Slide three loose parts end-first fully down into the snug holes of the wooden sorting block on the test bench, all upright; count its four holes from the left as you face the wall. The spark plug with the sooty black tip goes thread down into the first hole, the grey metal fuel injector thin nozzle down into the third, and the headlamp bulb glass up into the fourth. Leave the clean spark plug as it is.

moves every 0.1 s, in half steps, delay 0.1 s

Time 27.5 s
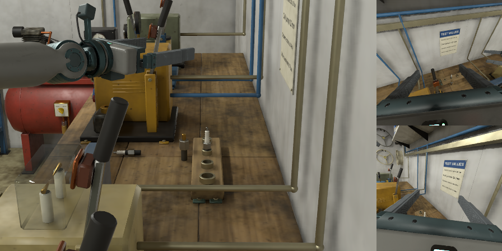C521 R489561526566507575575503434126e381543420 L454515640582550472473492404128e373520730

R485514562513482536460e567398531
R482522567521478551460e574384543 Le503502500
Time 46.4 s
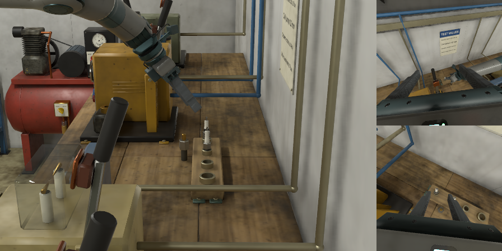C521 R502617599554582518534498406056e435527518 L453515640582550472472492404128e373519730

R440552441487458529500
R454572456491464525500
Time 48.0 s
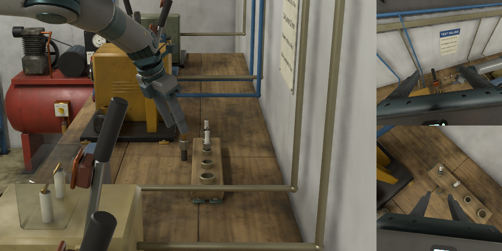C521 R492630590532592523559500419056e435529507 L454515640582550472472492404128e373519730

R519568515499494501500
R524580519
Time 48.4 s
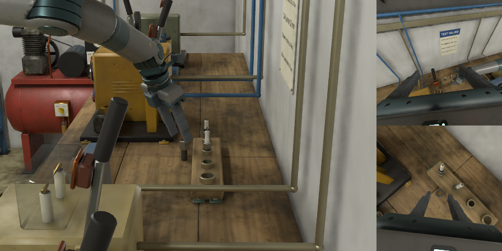C521 R495639592531592523561500420056e434538512 L454515640582550472473492404128e373519730

R509530505
hold
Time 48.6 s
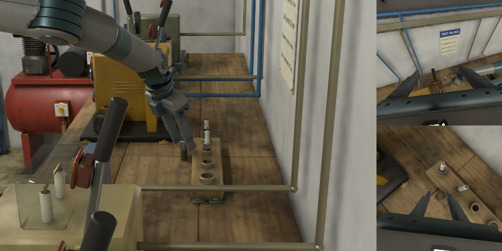C521 R497645593530592524561500421056e433542515 L454515640582550472473492404128e373519730

hold
hold
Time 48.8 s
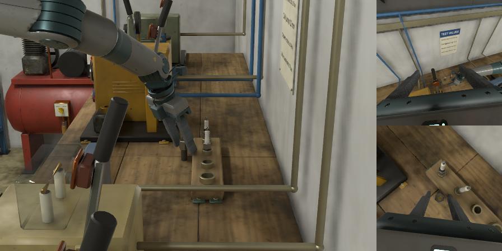C521 R498646594531592524561500421056e433544516 L454515640582550472473492404128e373519730

hold
R499498499500500500460
R499498499500500500460
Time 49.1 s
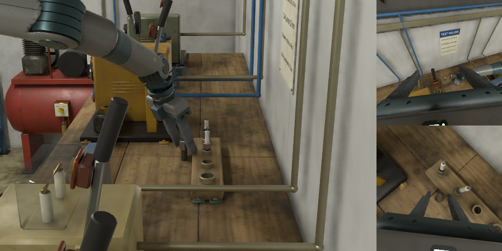C521 R498646594531592524561500421056e433544516 L454515640582550472472492404128e373519730

R497498497500500500460
R497498497500500500475
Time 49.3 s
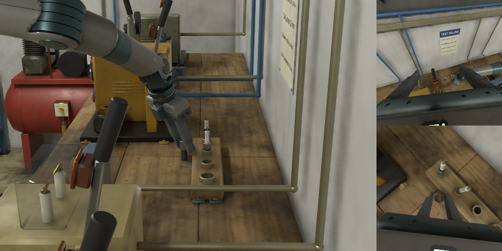C521 R498647594531592524561500421036e433544516 L454515640582550472472492404128e373519730

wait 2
R497484494
R500464492500502500500
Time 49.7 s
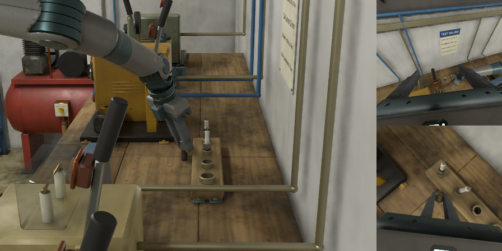C521 R498647594531592524561500421025e433544516 L454515640582550472473492404128e373519730

R505432477500508500500
R515404457500516500500
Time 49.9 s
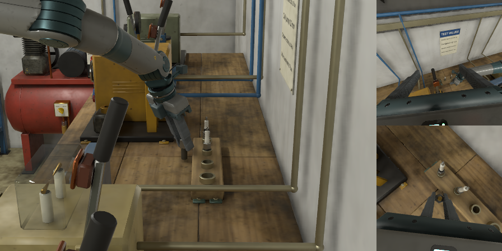C521 R498644593531592524561500421025e433543515 L454515640582550472473492404128e373519730

R525394431500524500500e509424451
R536400403499532501500e504428442
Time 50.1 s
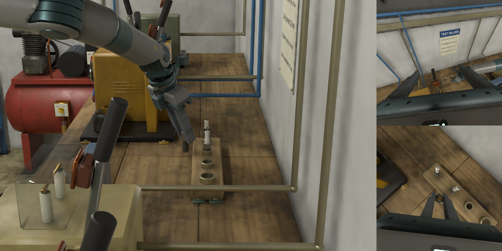C521 R499639591532592523558500419025e434538512 L454515640582550472472492404128e373519730

R547430389499538501500e500452446
R555472380500542500500e499484456
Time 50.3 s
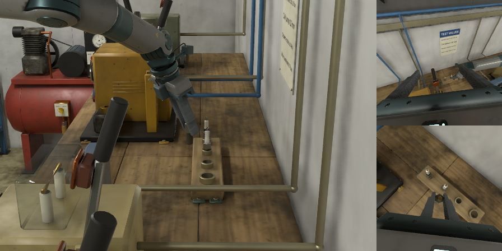C521 R503629582534592519550500413025e435531507 L453515640582550472472492404128e373519730

R554508395500540500500e497510476
R546534423500532500500
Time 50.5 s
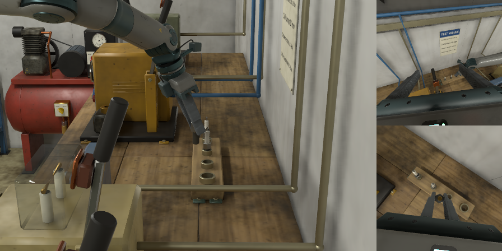C521 R507627573535592515539500408025e435529503 L453515640582550472472492404128e373519730

R529538456500520500500
R516526479
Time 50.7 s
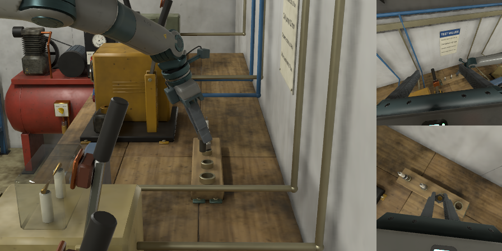C521 R511630567536593512531500405025e434530501 L454515640582550472473492404128e373519730

R505512491500504497500
R500500494500502497500
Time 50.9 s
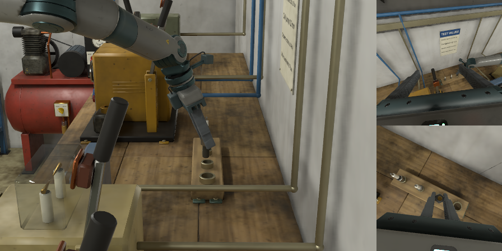C521 R513632566536593511529500404025e434533502 L454515640582550472473492404128e373519730

hold
R497496497
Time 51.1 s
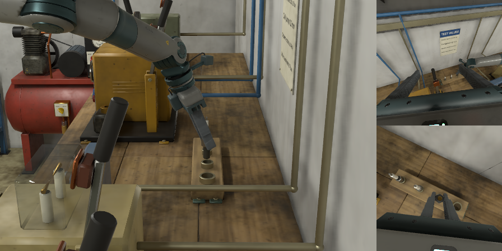C521 R513633565537592511528500404025e434533502 L454515640582550472473492404128e373519730

hold
hold
hold
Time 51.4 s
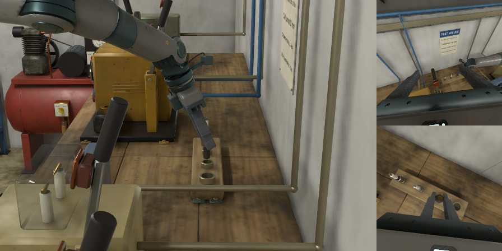C521 R513633565537592511528500404025e434533502 L454515640582550472472492404128e373519730

hold
hold
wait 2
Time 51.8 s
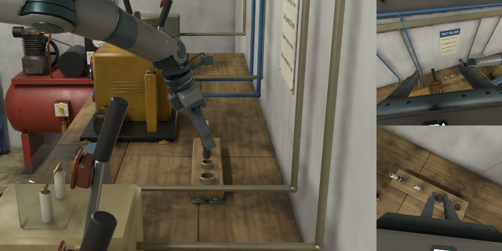C521 R513633565537592511528500404025e434533502 L454515640582550472473492404128e373519730

R497502497
R500506497
R499510499
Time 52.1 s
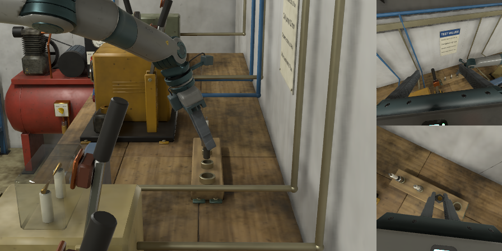C521 R513633565537592511528500404025e434533502 L454515640582550472473492404128e373519730

R499510499
R497510497
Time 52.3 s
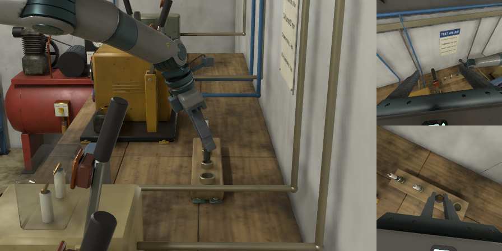C521 R513634565537592511528500404025e434534503 L454515640582550472473492404128e373519730

R497512497
R497514497
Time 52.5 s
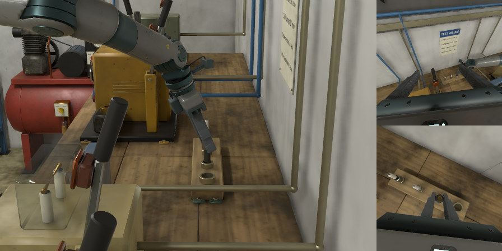C521 R513635565537592511528500404025e434535503 L454515640582550472473492404128e373519730

R497518497
R497518497
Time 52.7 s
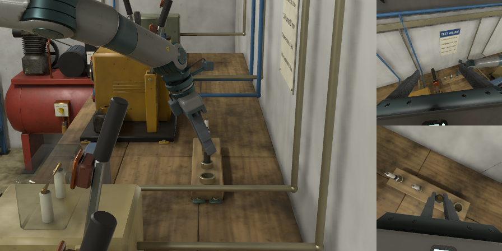C521 R513637565537592511528500404025e434536503 L454515640582550472473492404128e373519730

R497518497
hold
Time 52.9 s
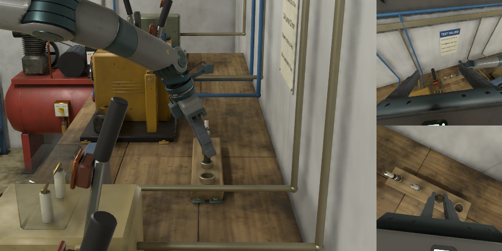C521 R513638565537592511528500404025e434537504 L454515640582550472473492404128e373519730

hold
hold
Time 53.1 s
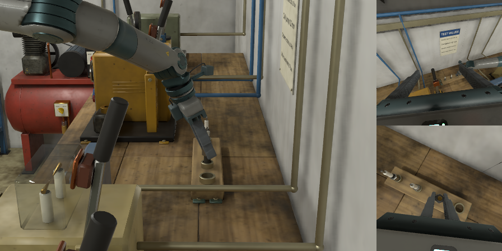C521 R513639565537592511528500404025e434538504 L453515640582550472473492404128e373519730

hold
hold
R496504499500500500540
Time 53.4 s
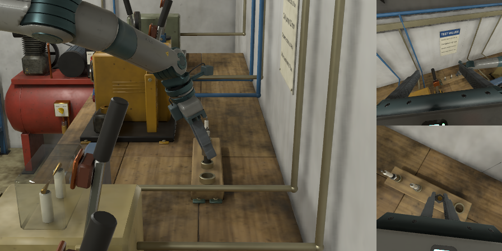C521 R513639565537592511528500404025e434538504 L453515640582550472473492404128e373519730

R496504499500500500540
R496504499500500500540
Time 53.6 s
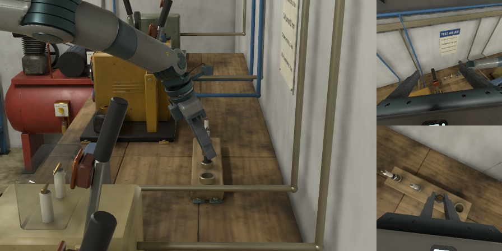C521 R513639565537592511528500404043e434538504 L454515640582550472473492404128e373519730

hold
hold
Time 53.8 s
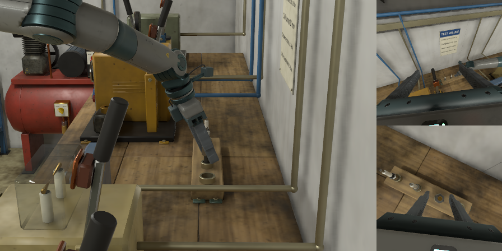C521 R513640565537592511528500404067e434539504 L454515640582550472473492404128e373519730

R497496497
R497488497
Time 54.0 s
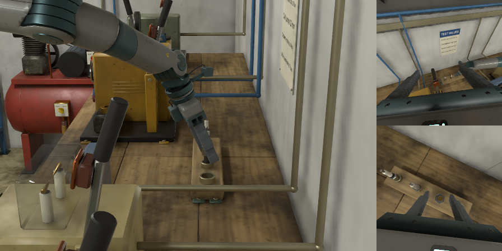C521 R513640565537592511528500404067e434539504 L454515640582550472472492404128e373519730

R496472496
R489448498e504462490
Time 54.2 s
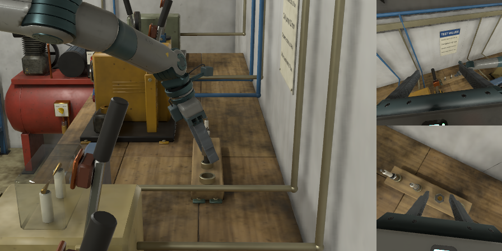C521 R513639565537592511528500404067e434539504 L454515640582550472473492404128e373519730

R477422501e505440483
R460408512500496500500e502426474
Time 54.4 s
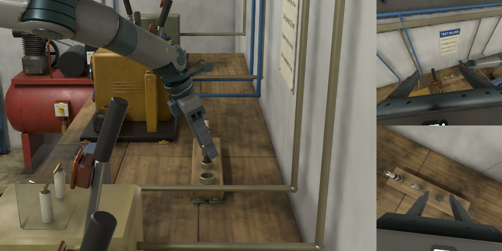C521 R513635565538592511528500404067e434536503 L454515640582550472472492404128e373519730

R433412529500488503500e502428477
R412426547499482504500e499434489
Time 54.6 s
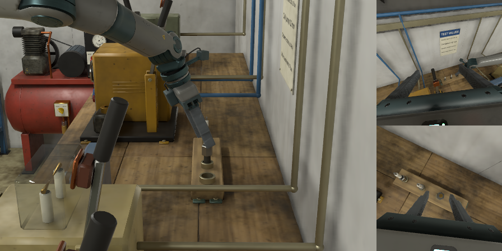C521 R510628566538592511529500404067e434530500 L454515640582550472472492404128e373519730

R397444560499480504500
R387460571499480501500
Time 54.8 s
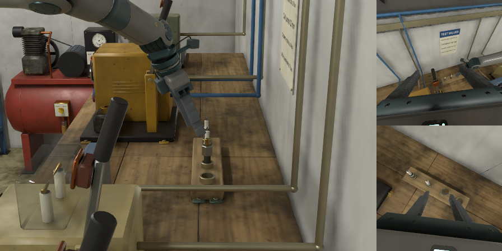C521 R503622570536592513533500406067e434524498 L453515640582550472472492404128e373519730

R382472574499482501500
R379480577500482503500
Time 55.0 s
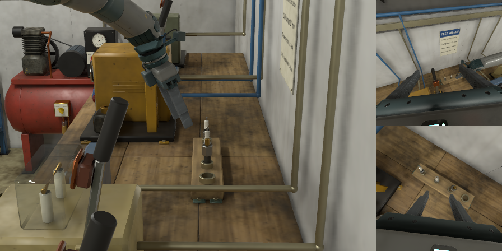C521 R496620575535592514537500407067e434519499 L453515640582550472472492404128e373519730

R378488578500484503500e502478540
R379492577500484503500
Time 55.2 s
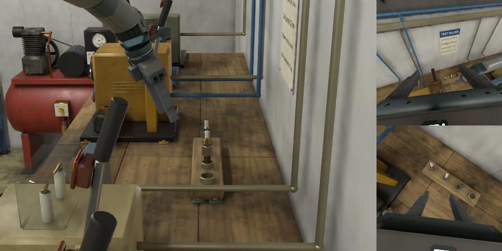C521 R484618583534593516543499410067e434517500 L454515640582550472472492404128e373519730

R379498580500484503500
R381504578500482503500
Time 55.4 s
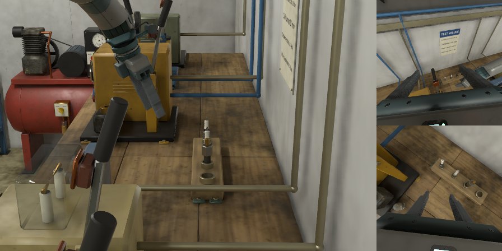C521 R475617589533593517547500412067e434515503 L454515640582550472472492404128e373519730

R381508578499482501500
R382514577500482500500
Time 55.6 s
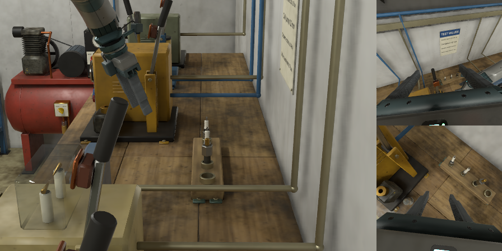C521 R468617594532593518550500413067e434514507 L454515640582550472472492404128e373519730

R381522578500482500500
R386536575501480501500
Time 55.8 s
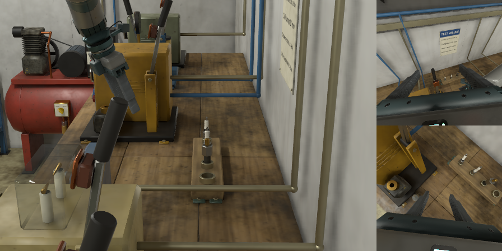C521 R456619602531593520555499417067e435515512 L454515640582550472472492404128e373519730

R393550571501478501500
R411558560501476501500
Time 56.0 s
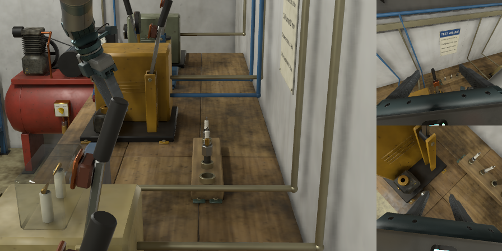C521 R448622608530593522560500420067e434517518 L453515640582550472473492404128e373519730

R434560543500478500500
R457546526500484500500
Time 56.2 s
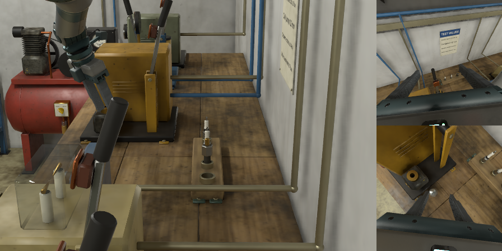C521 R442626612528593523564500423067e434521523 L453515640582550472473492404128e373519730

R476528511
R489512503
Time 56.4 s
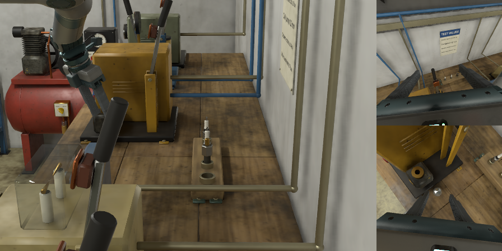C521 R437631615527593524568500427067e434525526 L454515640582550472473492404128e373519730

hold
hold
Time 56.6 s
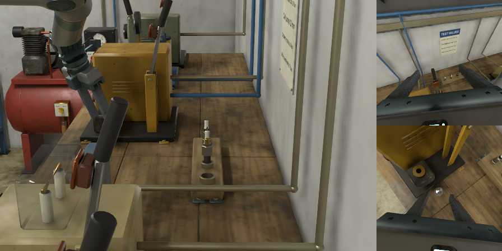C521 R437632616527593525569500427067e434526527 L454515640582550472473492404128e373519730

hold
R504520504e498514511
R509542511e497530516
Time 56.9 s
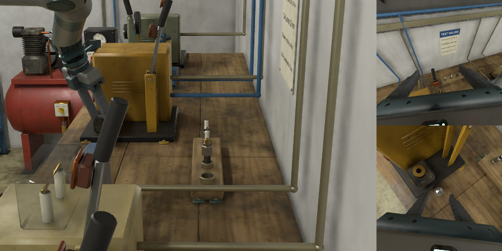C521 R437632616527593525569500427067e434526527 L454515640582550472473492404128e373519730

R516568518503500500500e494554522
R521580522e491566525
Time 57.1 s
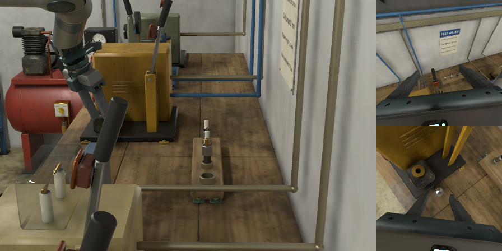C521 R437635617526593525569500427067e434528528 L453515640582550472473492404128e373519730

R518574519e490578518
R513556515e490576502
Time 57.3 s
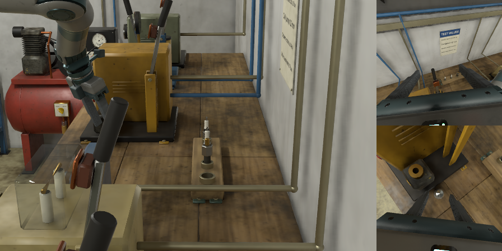C521 R439639618526593525569500427067e433533530 L454515640582550472473492404128e373520730

R507532507e493558496
hold
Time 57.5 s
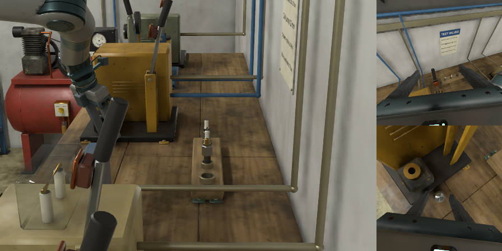C521 R441647620526593526569501427067e432539531 L454515640582550472473492404128e373519730

hold
hold
